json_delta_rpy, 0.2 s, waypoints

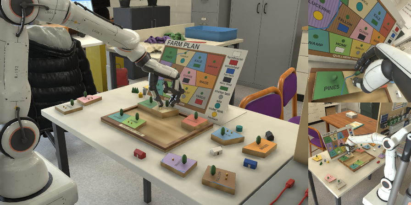R 637 -65 856, 2 -10 -99, 84 -54 7, 25, tips 21 42 176, 33 89 178, 9 88 178, -14 59 85, -31 57 77. Base. Camera -195 -837 1284, 66 67 -35, 71 -70 -1

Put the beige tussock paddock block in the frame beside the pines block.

{"arm": {"position": {"x": -0.2, "y": 0.2, "z": -0.2}, "grip": 0.22, "thumb": {"thumb_x": 0.1, "thumb_y": -3.8, "thumb_z": 0.2}, "index": {"index_x": -0.1, "index_y": 0.4, "index_z": 0.0}, "middle": {"middle_x": 0.0, "middle_y": 0.6, "middle_z": 0.0}, "ring": {"ring_x": 0.0, "ring_y": -1.3, "ring_z": 7.1}, "little": {"little_x": 0.9, "little_y": -1.2, "little_z": 6.1}}, "base": {"forward": 0.1, "left": -0.1, "turn_left": 0.0}}
